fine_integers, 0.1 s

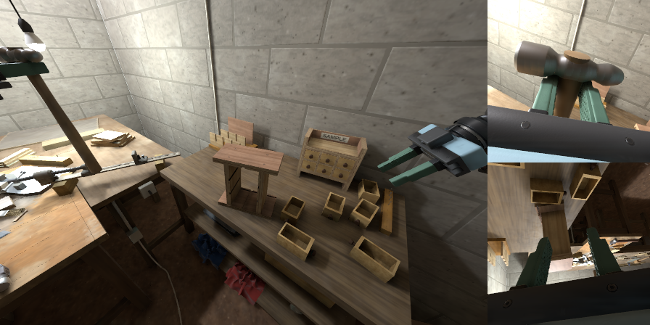R 475 -377 1095, 16 62 -77, -97 25 1, 44. L 629 410 1304, 95 -30 2, -30 -95 0, 25. Base. Head -4 35. Camera 199 -7 1334, 82 -6 -57, -7 -100 0
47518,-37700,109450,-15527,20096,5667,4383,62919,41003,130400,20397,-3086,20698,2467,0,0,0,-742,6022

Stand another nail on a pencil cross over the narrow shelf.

47571,-37694,109428,-15521,20097,5667,4383,62993,41009,130438,20374,-3103,20746,14,-342,-1396,247,-712,6023
